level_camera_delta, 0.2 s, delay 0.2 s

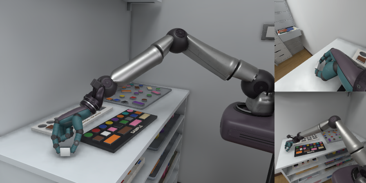R -193 337 562, 8 77 -63, -99 0 -12, 13, tips 15 26 124, 16 64 125, 7 45 63, -10 43 55, -22 42 51. Base. Camera 362, 1 27 96, 100 -5 0

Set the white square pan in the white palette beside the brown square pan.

R500506500490500499487t502509498i501492498m500500500r500500500l500500500 B500500500
